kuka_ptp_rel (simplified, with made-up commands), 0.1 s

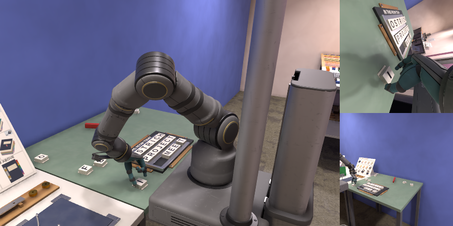R joints -67 45 -49 123 6 57 100, 308 18 33, -34 2 -94, -7 -100 0, 31, tips 12 10 104, 12 69 105, 5 37 62. Torso joints 555. Base. Camera -136 708 587, 41 -84 -35, -89 -45 3

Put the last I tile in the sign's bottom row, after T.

PTP_REL {A1 0.66, A2 1.11, A3 0.92, A4 -0.49, A5 0.65, A6 -0.62, A7 0.05}
GRIP(28.6)
SET_thumb({thumb_x 0.0, thumb_y 1.7, thumb_z 0.0})
SET_index({index_x 0.0, index_y -1.7, index_z 0.0})
